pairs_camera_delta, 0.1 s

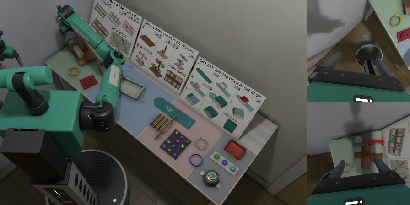R -514 -432 1736, -16 27 95, 69 -66 30, 89. L -770 -205 1509, 1 54 84, 100 1 -2, 110. Base. Camera 1456, -1 -53 -85

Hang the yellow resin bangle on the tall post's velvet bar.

R: position x=-15 y=+34 z=-5 rotation rx=-5.1 ry=+3.7 rz=-8.3 | L: position x=+0 y=+0 z=+0 rotation rx=+0.1 ry=+0.0 rz=+0.0 | base forward=+0 left=+0 turn_left=+0.0
